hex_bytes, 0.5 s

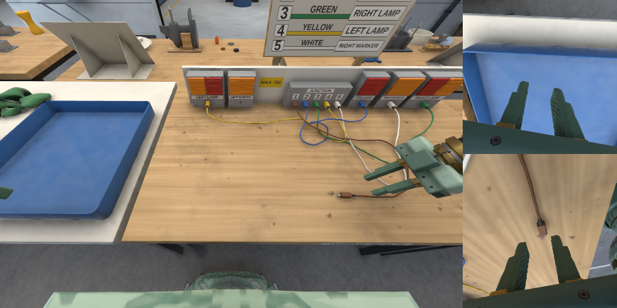R 348 357 175, -50 87 1, -2 0 -100, 30. L -472 300 132, 3 99 15, -98 0 19, 30. Base. Head 0 53. Camera 427, 0 80 60, 100 0 0

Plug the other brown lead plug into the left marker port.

7FE81E8DF8007FD807BAC800800800800800800BAB800800800800800
